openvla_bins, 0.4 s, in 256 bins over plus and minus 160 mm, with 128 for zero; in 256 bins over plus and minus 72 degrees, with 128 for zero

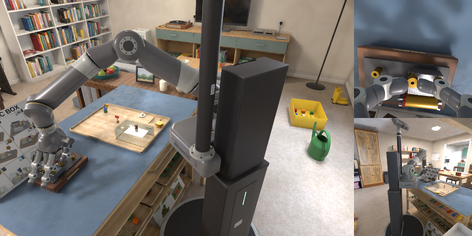R -497 196 981, 0 84 54, -29 52 -81, 12, tips 0 -19 158, 30 125 157, 0 16 160, -30 124 157. Base. Camera 1566, 0 -84 -54

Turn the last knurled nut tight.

127 129 128 129 180 161 0 128 132 127 128 124 131 128 127 127 128 124 131 128 128 128
